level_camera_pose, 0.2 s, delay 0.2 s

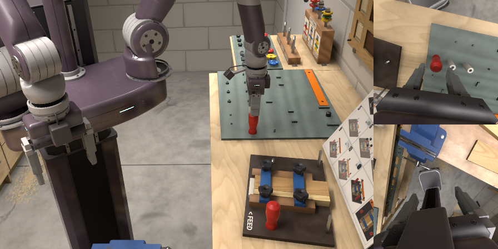R -258 467 591, 0 100 0, -84 0 -55, 94. L 195 660 1114, 1 100 0, 4 0 100, 53. Base. Camera 1630, -2 54 84, 100 4 0
R436617398500600500416500445094 L549665528501600500504500600053 B500500500

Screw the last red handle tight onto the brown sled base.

L549673528501600500504500600053
